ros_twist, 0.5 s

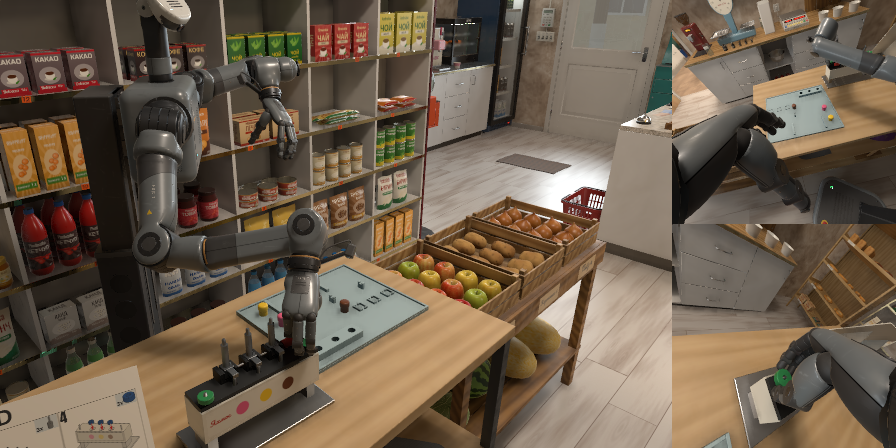R 355 -654 995, 0 0 -100, -29 -96 1, 23, tips 15 27 123, 25 67 124, 6 67 124, -13 41 62. L 321 -35 1219, -37 -12 -92, -69 69 19, 96, tips 17 13 122, 29 -106 123, 6 -107 125, -18 -107 121. Base. Camera 262 -1512 1616, 16 90 -40, 99 -17 0

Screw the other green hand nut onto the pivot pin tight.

right_twist: {linear: {x: 0.000, y: 0.003, z: 0.002}, angular: {x: 0.00, y: 0.01, z: 1.83}}
right_gripper: {position: 0.005}
right_thumb: {thumb_x: 0.006, thumb_y: 0.033, thumb_z: -0.009}
right_index: {index_x: -0.001, index_y: -0.014, index_z: -0.003}
right_middle: {middle_x: 0.000, middle_y: -0.014, middle_z: -0.005}
right_ring: {ring_x: 0.000, ring_y: 0.000, ring_z: 0.003}
left_twist: {linear: {x: 0.000, y: 0.000, z: 0.000}, angular: {x: 0.00, y: 0.00, z: 0.00}}
left_gripper: {position: 0.096}
left_thumb: {thumb_x: 0.000, thumb_y: 0.000, thumb_z: 0.000}
left_index: {index_x: 0.000, index_y: 0.000, index_z: 0.000}
left_middle: {middle_x: 0.000, middle_y: 0.000, middle_z: 0.000}
left_ring: {ring_x: 0.000, ring_y: 0.000, ring_z: 0.000}
cmd_vel: {linear: {x: 0.000, y: 0.000}, angular: {z: 0.000}}
